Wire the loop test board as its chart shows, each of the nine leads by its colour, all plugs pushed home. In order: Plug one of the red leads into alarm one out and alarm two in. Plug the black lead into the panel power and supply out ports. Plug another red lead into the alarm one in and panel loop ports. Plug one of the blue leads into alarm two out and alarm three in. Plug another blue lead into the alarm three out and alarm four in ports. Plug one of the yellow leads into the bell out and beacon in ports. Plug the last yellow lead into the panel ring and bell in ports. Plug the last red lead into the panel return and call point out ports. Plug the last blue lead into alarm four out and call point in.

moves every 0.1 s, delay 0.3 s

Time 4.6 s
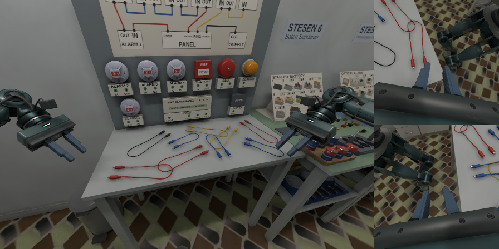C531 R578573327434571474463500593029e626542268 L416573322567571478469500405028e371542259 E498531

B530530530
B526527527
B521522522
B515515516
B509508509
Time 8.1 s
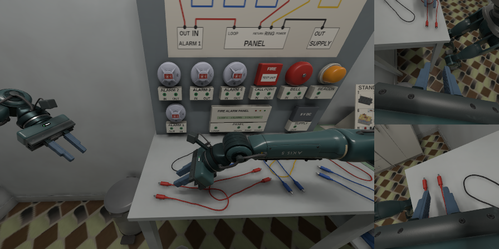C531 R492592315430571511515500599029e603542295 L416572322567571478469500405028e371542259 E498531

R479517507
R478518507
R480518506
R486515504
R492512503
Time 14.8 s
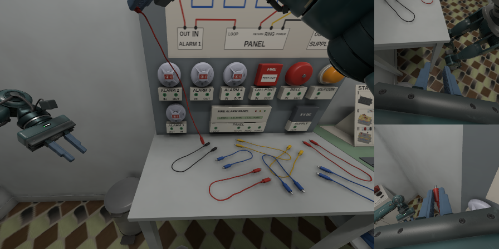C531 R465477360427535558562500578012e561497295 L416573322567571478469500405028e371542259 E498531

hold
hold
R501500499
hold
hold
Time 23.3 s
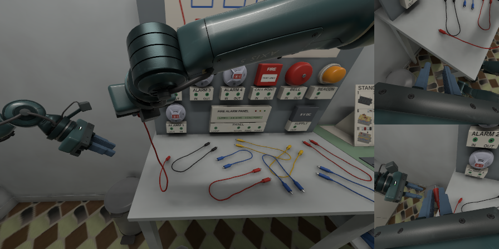C531 R470539327457560567584500554012e565489288 L439576332557577529546500411028e368542252 E498531

R537537510498504499500e524517505 L526504512497472502500
R537537510497504498500e524518505 L525503513498472502500
R537537511497504498500e524520504 L524504512498472501500
R537537511498504499500e525521503 L525503512498472501500e533487542
R538537510498504499500e525522502 L525504511497472501500e540487542
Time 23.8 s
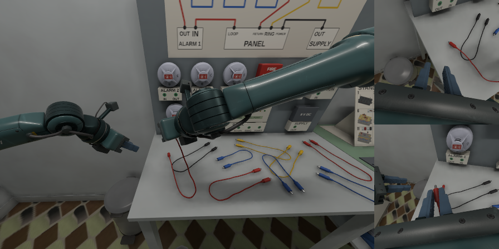C532 R490559333463564567588500548012e579497291 L454578339532580550584500446028e374537265 E498531

R538537510498505499500e525523500 L525504511497472501500e542490541
R537537510498504498500e524524499 L525504511497472500500e546493537
R535534509498504498500 L524503510497472500500e547494532
R532531508498504499500e525530496 L524503509497472500500e548496528
R524524507498502500500e521528496 L524504509498474499500e547499522
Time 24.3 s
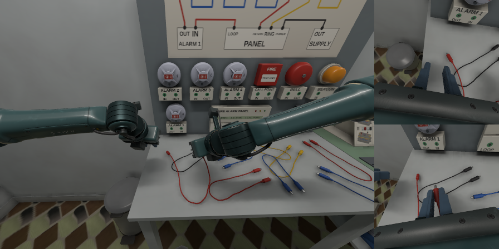C531 R511580339470568567591500541012e593509292 L468580345502583555600500496028e393531287 E498531

R516516505499502500500e514521497 L522504509498476499500
R507506502e508510498 L516502506498482499500
Re503503499 L510502504499489499500
R500500500 L505501502500495500500
hold
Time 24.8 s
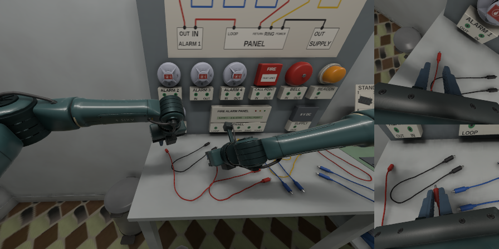C531 R524593342474570566593500536012e604523291 L480582350478586546590500543028e419530301 E498531

hold
hold
hold
hold
hold
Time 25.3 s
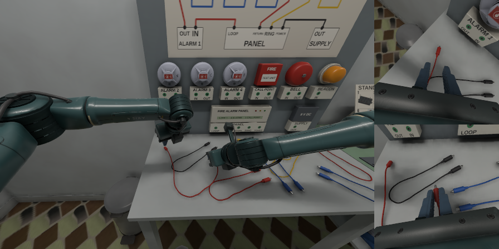C531 R524593343474570566593500536012e605524291 L482583351475587543587500549028e425530303 E498531

hold
hold
hold
hold
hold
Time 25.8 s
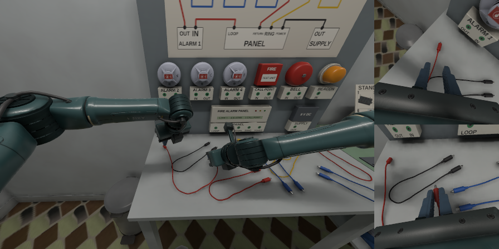C531 R524593343474570566593500536012e605524291 L482583351475587544587500549028e424530303 E498531

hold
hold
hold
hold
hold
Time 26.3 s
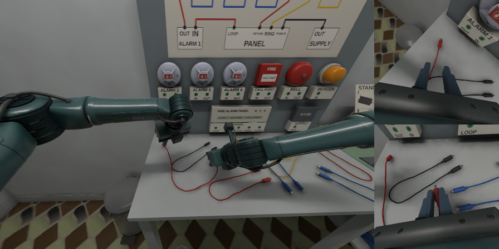C531 R524593343474570566593500536012e605524291 L482583351475587544587500549028e424530303 E498531

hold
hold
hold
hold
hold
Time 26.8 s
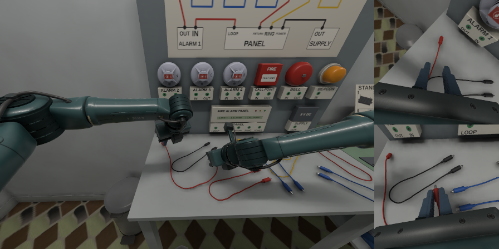C531 R524593343474570566593500536012e605524291 L482583351475587544587500549028e424530303 E498531

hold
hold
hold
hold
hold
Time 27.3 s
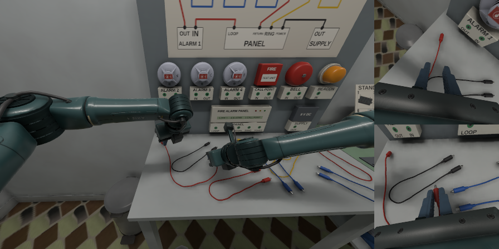C531 R524593343474570566593500536012e605524291 L482583351475587544587500549028e424530303 E498531

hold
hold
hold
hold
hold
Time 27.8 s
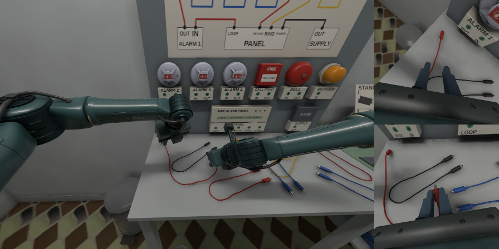C531 R524593343474570566593500536012e605524291 L482583351475587544587500549028e424530303 E498531

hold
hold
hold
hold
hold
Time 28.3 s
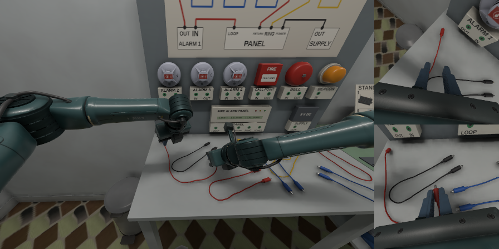C531 R524593343474570566593500536012e605524291 L482583351475587544587500549028e424530303 E498531

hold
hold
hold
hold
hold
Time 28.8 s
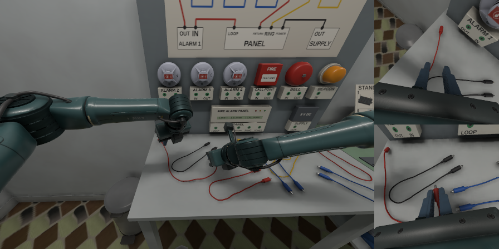C531 R524593343474570566593500536012e605524291 L482583351475587544587500549028e424530303 E498531

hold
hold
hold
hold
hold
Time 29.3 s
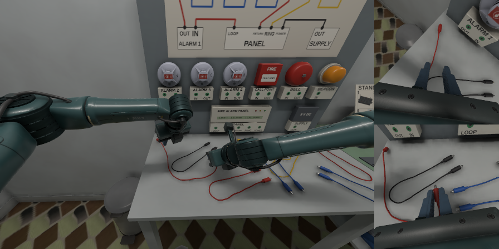C531 R524593343474570566593500536012e605524291 L482583351475587544587500549028e424530303 E498531

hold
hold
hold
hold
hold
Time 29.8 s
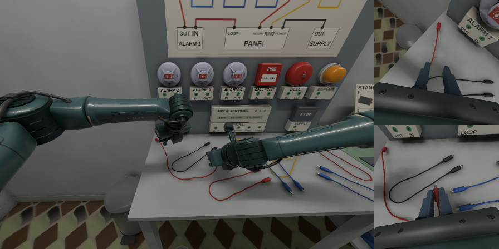C531 R524593343474570566593500536012e605524291 L482583351475587544587500549028e424530303 E498531

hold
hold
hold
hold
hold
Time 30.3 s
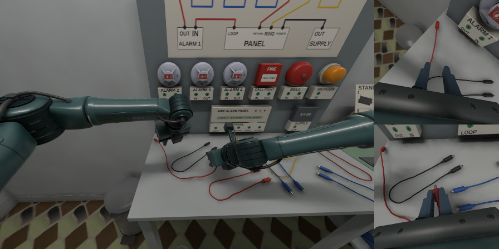C531 R524593343474570566593500536012e605524291 L482583351475587544587500549028e424530303 E498531

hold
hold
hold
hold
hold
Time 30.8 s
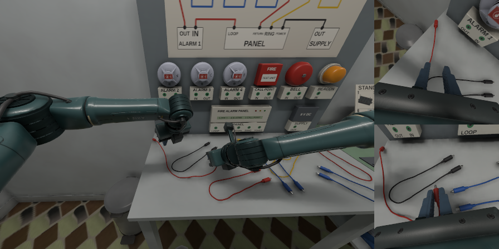C531 R524593343474570566593500536012e605524291 L482583351475587544587500549028e424530303 E498531

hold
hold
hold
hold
L494502505502501501500
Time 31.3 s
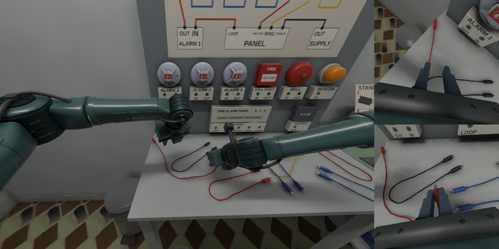C531 R524593343474570566593500536012e605524291 L482583351475587544587500549028e424530303 E498531

L487506512504502502500
L477510520507503503500
L470513527509504505500
L466515531511505506500
L467514530511505505500
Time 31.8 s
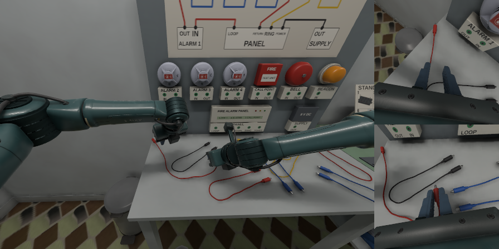C531 R524593343474570566593500536012e605524291 L478584354474584548588500547028e422531303 E498531

L475510522508504504500
L484506514506503502500
L492503507
hold
hold
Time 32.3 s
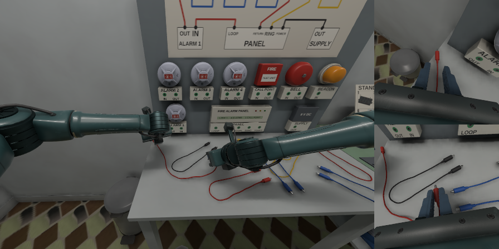C531 R524593343474570566593500536012e605524291 L463591369472572564592500540028e413535300 E498531

hold
hold
L501500500
hold
L501500500
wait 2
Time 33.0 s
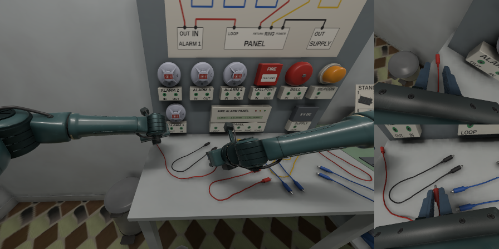C531 R524593343474570566593500536012e605524291 L461591370472571565592499540028e411536300 E498531

hold
L499502504495502498490
L497505510489504496506
L495508517482505494500
L494511520478507492500
L495515519481506492500
L496518516487505495500
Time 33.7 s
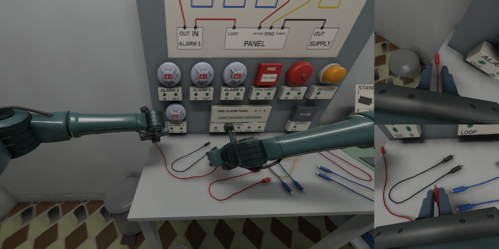C531 R524593343474570566593500536012e605524291 L461592372476577560593500537019e411536300 E498531

L498518510493504498500
L498517505498505500481
L498511501500512500500
L498506499501519500500
L499503499501518500500
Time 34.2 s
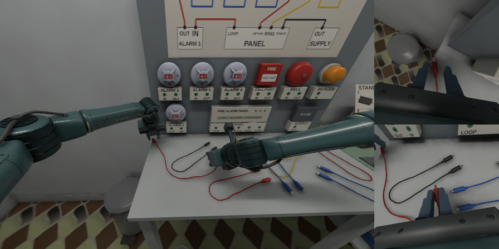C532 R524593343474570566593500536012e605524290 L459601381490593536596500528034e418542302 E498531

L500504499500513500500
L500503499500507500500
L499504499499502500490
L498504500499500500500
L498504500501500500500
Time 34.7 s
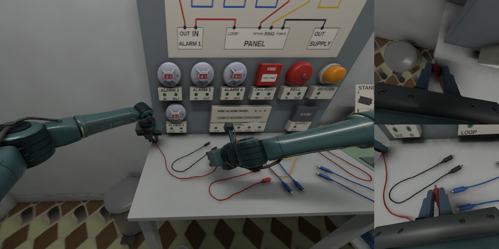C531 R524593343474570566593500536012e605524291 L458604381500593538600500501020e413544301 E498531

L498504500509499501500
L497504500517499501500
L497504499523499501500
L498504498526499500500
L499504497525500500500
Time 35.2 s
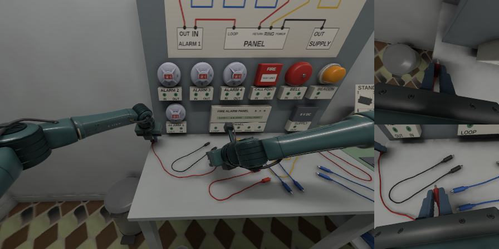C531 R524593343474570566593500536012e605524291 L458604381501590543600500499013e410544300 E498531

L499505497518500500505e490511493
L499506499503500500500
L500507499489500500500
L502506499489500500500
hold
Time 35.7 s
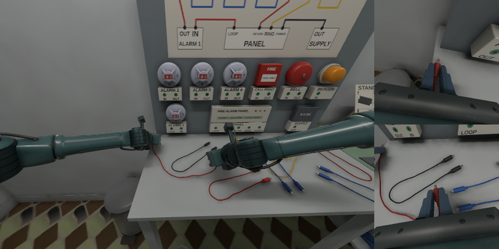C531 R524593343474570566593500536012e605524291 L458604381501563578600500499013e400549294 E498531

L501506499498500500500
hold
hold
hold
L502506499498500500491
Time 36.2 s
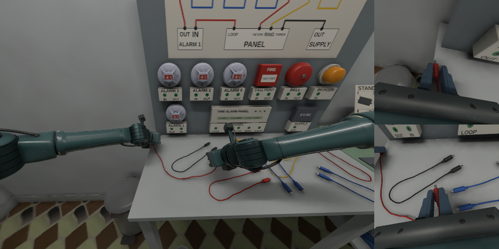C531 R524594343474570566593500536012e605524291 L458604381501570572600500499017e401547295 E498531

L502506499498500500491
L500506499499500500486
hold
R500499500 L499503499
R500497500 L499499499
R499492501 L499489499
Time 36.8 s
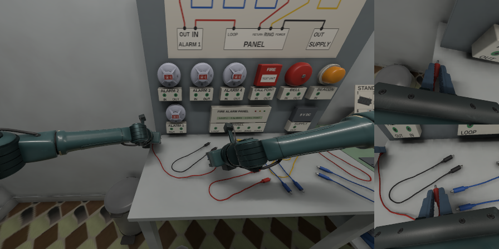C531 R524594343474570566593500536012e605524291 L458604381501570572600500499012e401547295 E498531

R499486501 L499475500
R498478502500501500500e501495496 L499463499e497479498
R496469503500502500500e495481495 L499457498
R494462505500502500500e491471494 L498453498
R492457506500503500500 L496449498
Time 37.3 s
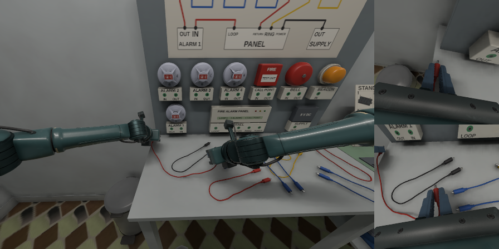C532 R524590343474570566593500536012e605522290 L458599380501570571600500499012e401544294 E498531

R493458505499504500500 L496450497
R493456506500503499500 L497448498500499500500
R491458506500503499500e488478495 L496450496
R488462506500504500500e483478497 L494454492
R481470507500506500500e476481503 L490460484
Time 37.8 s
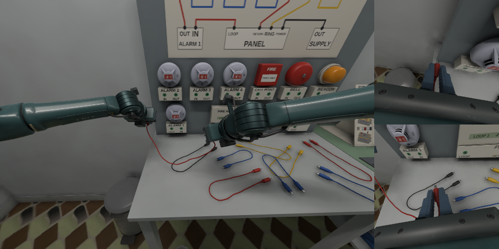C532 R521569345478571567595500531012e602510287 L456572379501570571600500499012e398531291 E498531

R472482507500507500500e465484511 L487470473500499500500
R464491508501508500500e456486515 L483479464
R459496508501510500500e449490516 L480484458500499500500
R458501508500510500500e447495515 L479486457
R460505508500509500500e450499512 L481487461500499500500
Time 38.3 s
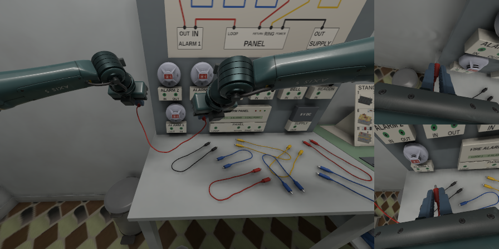C531 R512551349485571569598500522012e590500287 L452549371500570571600500500012e394521285 E498531

R466514510500507500500e456505511 L484488469
R475525511501505500500 L487490482
R483536514 L491492494
R488544515 L494493503
R490548515500500501500 L496493508
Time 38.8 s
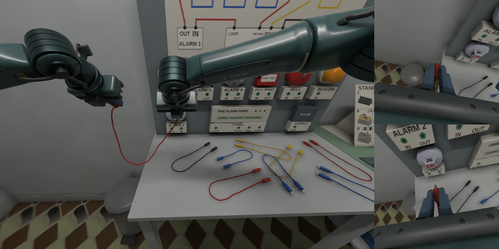C531 R491553354497571570600499505012e563498295 L441541350499569572600500502012e381521270 E498531

R491547515 L496493510
R493544517e484526511 L496496512
R494537520e486523508 L496501516
R496528522 L497505520
R498520524 L499509522501500500500
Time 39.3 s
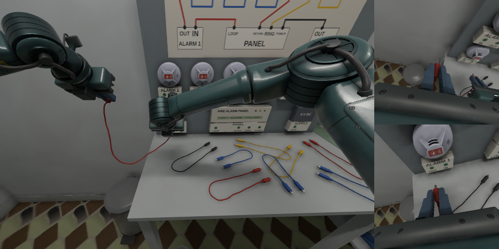C531 R483576362499571571600500502012e551511303 L438536351498570571600500502012e380520269 E498531

R500512521 L500510520
R500507515 L499507515
R500504508 L500504508
R500501503 L500502503
hold
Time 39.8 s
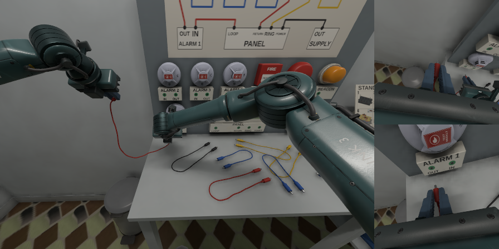C532 R481591374498571571600500502012e545523306 L436539361498569572600500502012e383521274 E498531

hold
R499497503
R499495508
R499495511
R499496512
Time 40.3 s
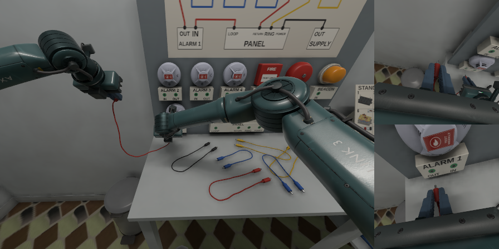C531 R481592376498571571600500503012e544524307 L436541364498569572600500502012e384522275 E498531

R499498512
R499499512
R500500510
R500500508
R500500508
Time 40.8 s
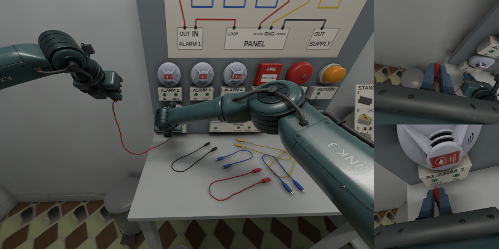C531 R481590382498571571600500502012e543526307 L436541364498569572600500502012e384522275 E498531

R500499510
R500499511
R500499512
hold
hold
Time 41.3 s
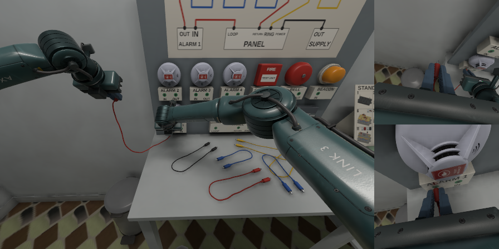C531 R480590386499572570600500502012e541529308 L436540364498569572600500502012e384522275 E498531

hold
R500499504
R500500501502500500516
hold
hold
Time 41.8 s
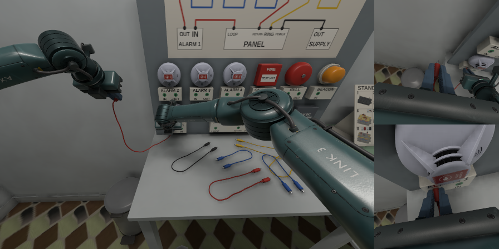C531 R480590387499572570600500502012e540530308 L436540364498569572600500502012e384522275 E498531

hold
R500500499
R500496496
R501492491
R502486484
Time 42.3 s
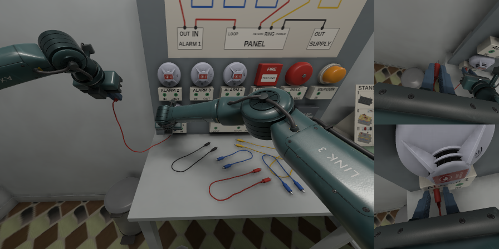C531 R480590387499571571600500502028e540530307 L436541364498569572600500502012e384522275 E498531

R505481479 L501500500e501496499
R513482476e521473495 L508500501
R523485474e528472494 L517500503
R534488474e537475493 L530502505
R541491473e543478491 L541502506
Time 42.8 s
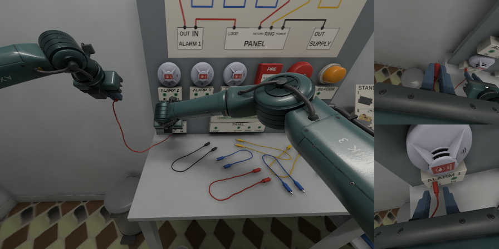C531 R482583379498570571600500502028e545523306 L437540364498569572600500502012e384521275 E498531

R543492474e544481489 L548502507
R544492474e544483486 L551503508
R542492475e542486484 L549504509
R538493476e539489484 L545505510
R528495483e528493487 L533506513
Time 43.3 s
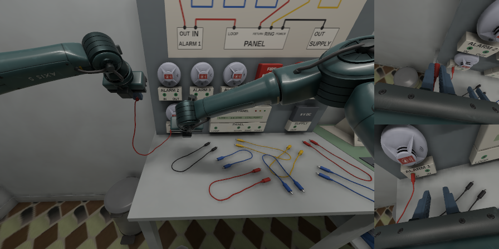C531 R502577364498570571600500503028e565509302 L457541367498570572600500502012e395517284 E498531

R519498490e518496491 L520509515
R510500495 L509509514
L502506511
L499503506
hold
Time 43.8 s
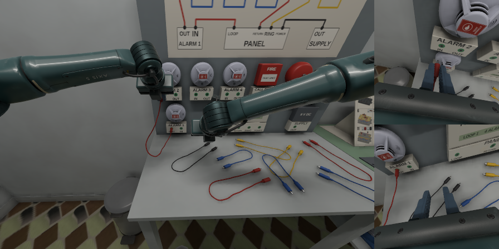C532 R518574354498571571600500502028e583504294 L476545374498570572600500502012e412516295 E498531

hold
hold
hold
hold
hold
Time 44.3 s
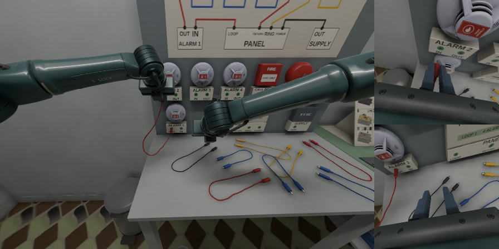C531 R518574354499571571600500502028e583504294 L476547376499569572600500502012e414517296 E498531

L501497505
L501495509
L501497512
L499498514500499500500
L499499513
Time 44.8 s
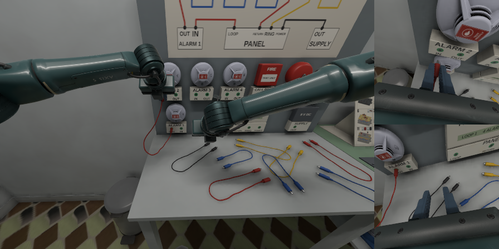C531 R518574354499571571600500502028e583504294 L476546377499570572600500502012e414517296 E498531

L500499510
L500499509
L500499510
L500499511
L499499511
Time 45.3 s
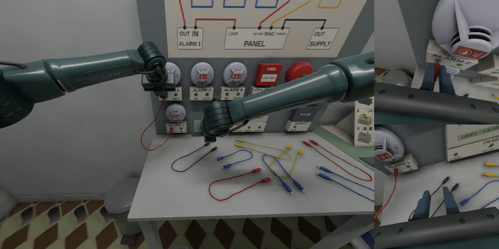C531 R518574354499571571600500502028e583504294 L476545383498570571600500503012e418517298 E498531

L499499510
hold
hold
hold
L500499504
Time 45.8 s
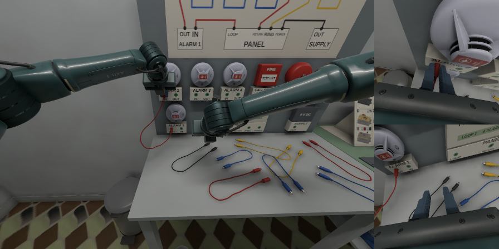C531 R518574354499571571600500502028e583504295 L476545386498571570600500503012e421518299 E498531

L500500501502500500516
hold
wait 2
R501500500 L500499499
R508500500500502500500 L500496495
R517501500500505500500 L500492491
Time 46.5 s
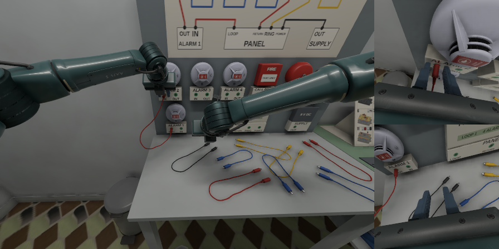C531 R518574354499571571600500502028e583504294 L476545386498570571600500503028e420518299 E498531

R531502501500509500500 L502487484500501500500
R544503502500512500500 L505482478500503500500
R551503501500514500500e530511489 L514482473500508500500
R553504501500515500500e531515489 L524485472500513500500
R555505501500516500500e533521488 L534489470499519500500
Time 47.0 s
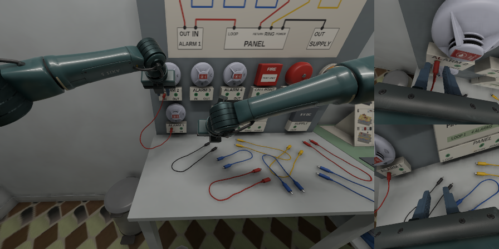C532 R526575354504571571600500495028e588505293 L476542382498570572600500502028e418516297 E498531

R554504501500516500500e530517486 L540493469499523500500
R551504501500515500500e527518486 L540500472499524500500
R547502501500513499500e523519487 L537509477499522500500
R536503501500510499500 L532524486500518500500
R523502501500507500500 L526537492500515499500
